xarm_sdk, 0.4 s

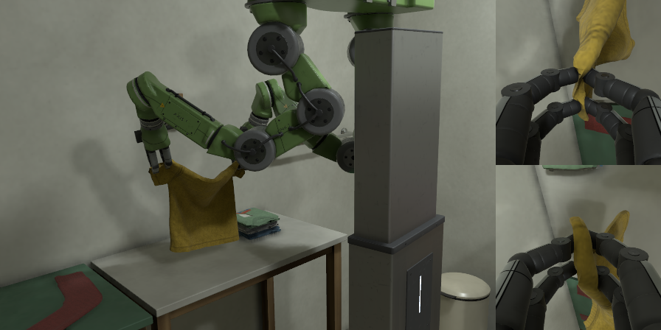R 429 -16 294, 46 6 -89, -88 20 -44, 0, tips 18 -1 144, 18 9 149, -18 7 148, -18 -8 148. L 464 270 337, 41 -37 -84, -80 29 -52, 0, tips 18 9 144, 18 -6 143, -18 -3 142, -18 9 146. Base. Camera -606 999 579, 69 -70 -20, -72 -70 -4
right.set_servo_cartesian([428.9, -16.0, 294.2, -153.6, 8.2, -98.9])
right.set_gripper_position(0)
right.move_thumb(17.7, -1.0, 143.9)
right.move_index(18.4, 9.0, 149.5)
right.move_middle(-18.4, 7.1, 148.1)
right.move_ring(-18.4, -7.6, 148.2)
left.set_servo_cartesian([464.3, 269.6, 337.1, -148.2, -10.1, -116.3])
left.set_gripper_position(0)
left.move_thumb(18.4, 9.3, 144.1)
left.move_index(18.4, -5.8, 142.7)
left.move_middle(-18.4, -3.4, 141.5)
left.move_ring(-18.4, 9.4, 146.1)
base.move(0.0, 0.0, 0.0)

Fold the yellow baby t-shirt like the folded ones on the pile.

right.set_servo_cartesian([436.0, -22.9, 301.0, -155.3, 4.0, -97.3])
right.move_thumb(18.2, 25.1, 125.1)
right.move_index(18.4, -40.0, 109.4)
right.move_middle(-18.4, -40.1, 110.5)
right.move_ring(-18.4, 40.0, 110.5)
left.set_servo_cartesian([469.7, 277.9, 324.5, -152.3, -12.0, -109.6])
left.move_thumb(18.7, -16.7, 128.0)
left.move_index(18.4, 27.4, 119.6)
left.move_middle(-18.4, 27.7, 119.7)
left.move_ring(-18.4, -29.4, 117.3)
